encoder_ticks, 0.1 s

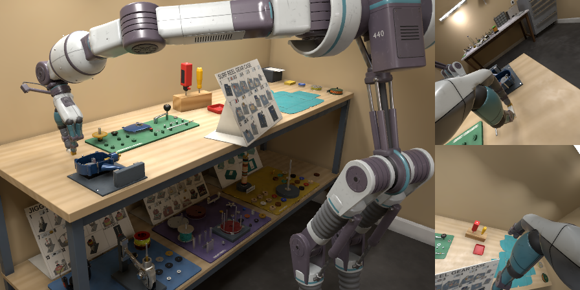R joints 119 21 -63 112 70 -114 81, 597 68 567, 0 0 -100, 100 0 0, 119, tips 21 -14 152, 30 130 154, 6 130 155. L joints 96 76 -104 52 -78 103 -5, 422 860 66, 0 0 -100, 93 37 0, 8, tips 21 -37 153, 24 -76 155, 9 -56 78. Torso joints 500. Base. Camera -923 989 584, 83 -42 -37, -44 -90 3
3402,2284,1337,3324,2843,752,2966,119,21,-14,152,30,130,154,6,130,155,3136,2914,860,2641,1164,3215,1990,8,21,-37,153,24,-76,155,9,-56,78,500,0,0,2048

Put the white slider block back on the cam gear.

3402,2284,1337,3324,2843,752,2966,119,21,-14,152,30,130,154,6,130,155,3146,2927,866,2655,1162,3227,2005,0,22,-48,151,25,-66,152,9,-56,78,500,0,0,2048
